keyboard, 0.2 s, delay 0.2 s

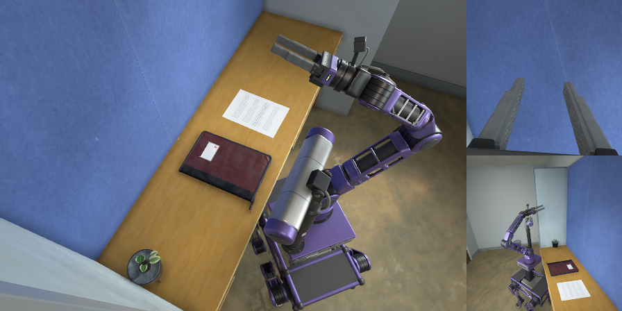R 84 504 568, -89 -26 38, 28 36 89, 50. Camera 2100, -4 87 49, 100 4 0

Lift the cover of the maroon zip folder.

> d1 f34 w18 q1 j1
